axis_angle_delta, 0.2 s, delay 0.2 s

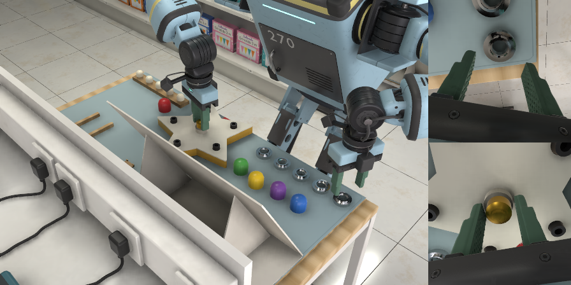R 429 -57 66, 0 1 -100, -25 -97 -1, 34. L 364 356 64, 0 1 -100, -93 38 0, 54. Base. Camera 1117 694 809, -55 -56 -62, -71 71 -1

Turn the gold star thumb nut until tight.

right position: 0.0 0.0 0.0; rotation: 0.01 -0.01 1.00 55.5
left position: 0.0 0.0 0.0
